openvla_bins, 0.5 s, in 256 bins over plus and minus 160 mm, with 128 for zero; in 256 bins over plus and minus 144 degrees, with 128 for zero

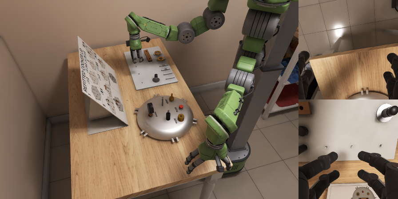R -79 -251 1415, 3 70 71, 26 68 -68, 33, tips 18 -25 146, 18 24 147, -18 24 147, -18 -24 147. L 219 246 856, 3 69 72, -100 7 -3, 126, tips 18 74 147, 18 -74 147, -18 -74 147, -18 74 147. Base. Camera 1730, -3 -70 -72

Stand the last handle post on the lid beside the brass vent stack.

97 86 209 128 128 128 67 128 128 128 128 128 128 128 128 128 128 128 128 128 128 128 128 128 128 255 128 128 128 128 128 128 128 128 128 128 128 128 128 128 128
